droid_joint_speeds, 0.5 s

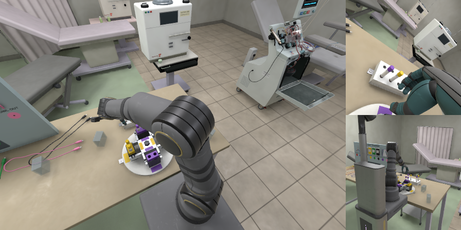R joints -33 10 -7 111 -42 42 79, 484 130 155, -1 0 -100, 91 -42 -1, 28, tips 13 19 105, 18 60 105, 3 60 105. Torso joints 551. Base. Camera 9 123 672, 58 -30 -75, -46 -89 0

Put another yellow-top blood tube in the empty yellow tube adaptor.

[0.58, 0.40, 0.26, -0.38, 0.56, -0.41, -1.22, 0.64, 0.000, 0.000, 0.000, 0.000, 0.000, 0.000, 0.000, 0.000, 0.000, 0.000, 0.000, 0.000, 0.000]
